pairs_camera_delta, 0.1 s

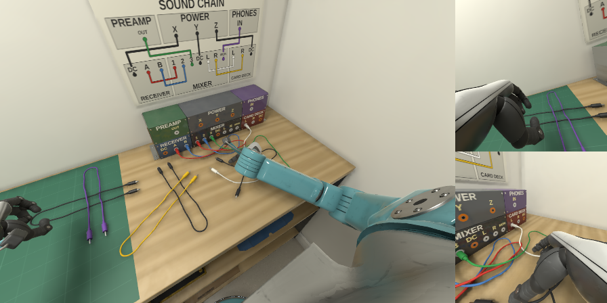R 54 13 671, -40 22 89, 76 -45 46, 64, tips 15 -6 125, 15 102 125, 6 44 75. L -436 154 401, 4 29 96, 74 64 -23, 12, tips 17 -28 107, 17 -66 108, 6 -44 74. Base. Head -31 45. Camera 512, 0 -71 -71

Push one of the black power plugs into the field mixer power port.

R: position x=-2 y=-7 z=-9 rotation rx=+0.0 ry=-0.4 rz=-0.4 grip=-16 thumb thumb_x=+0 thumb_y=+11 thumb_z=-3 index index_x=+0 index_y=-12 index_z=+0 middle middle_x=-1 middle_y=+0 middle_z=+1 | L: position x=+0 y=+0 z=+0 grip=-1 thumb thumb_x=-1 thumb_y=+0 thumb_z=+0 index index_x=+0 index_y=+0 index_z=+0 middle middle_x=+0 middle_y=+0 middle_z=+0 | base forward=+0 left=+0 turn_left=+0.0 | head pan=+0.2 tilt=+0.0
